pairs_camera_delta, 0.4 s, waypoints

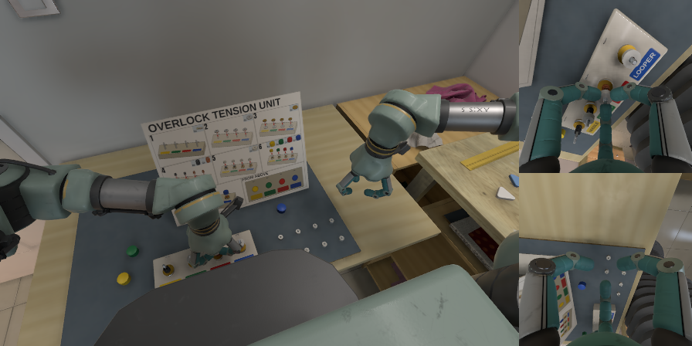R 253 42 632, 0 62 79, -11 78 -62, 36, tips 0 -26 132, 23 13 133, -23 13 133. L -106 191 595, 0 62 78, 98 15 -12, 16, tips 0 16 132, 14 -7 132, -14 -8 132. Base. Head -18 51. Camera 658, 0 -62 -78

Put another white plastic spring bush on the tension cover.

R: position x=+0 y=+0 z=+0 thumb thumb_x=+0 thumb_y=+0 thumb_z=+0 index index_x=+0 index_y=-1 index_z=+0 middle middle_x=+0 middle_y=+0 middle_z=+0 | L: position x=+0 y=+3 z=+3 rotation rx=+0.1 ry=+0.0 rz=+0.0 grip=+11 thumb thumb_x=+0 thumb_y=+6 thumb_z=+0 index index_x=+5 index_y=-4 index_z=+0 middle middle_x=-5 middle_y=-3 middle_z=+0 | base forward=+0 left=+0 turn_left=+0.0
